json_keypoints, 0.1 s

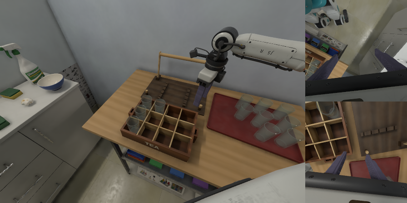R 462 -353 130, 1 0 -100, 51 -86 0, 66. L 337 330 322, 0 0 -100, 0 100 0, 128. Base. Head -17 46. Camera 147 -24 521, 67 -21 -72, -30 -96 0
{"right": {"points": [461.0, -353.3, 249.7, 440.1, -316.1, 129.5, 484.2, -390.5, 129.9]}, "left": {"points": [337.2, 330.6, 442.1, 337.2, 404.3, 321.9, 337.4, 256.3, 322.2]}, "base": [0.0, 0.0, 0.000], "head": [-0.300, 0.798]}

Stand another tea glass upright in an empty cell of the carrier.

{"right": {"points": [441.6, -404.0, 250.8, 424.1, -364.7, 130.7, 460.5, -443.0, 130.8]}, "left": {"points": [337.2, 330.4, 442.1, 337.2, 404.3, 322.0, 337.4, 256.3, 322.1]}, "base": [-0.3, 0.0, 0.000], "head": [-0.297, 0.798]}
